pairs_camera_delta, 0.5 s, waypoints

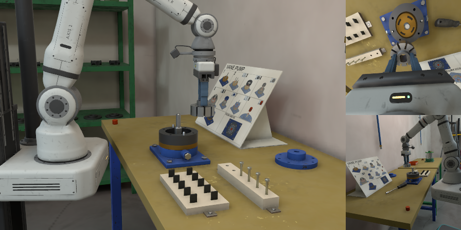R 92 -44 1119, 0 98 20, -8 -20 98, 35. Base. Camera 368, 0 -98 -20

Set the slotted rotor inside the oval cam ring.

position x=-71 y=-28 z=+5 rotation rx=+0.0 ry=-12.0 rz=-2.7 grip=-35 | base forward=+0 left=+0 turn_left=+0.0
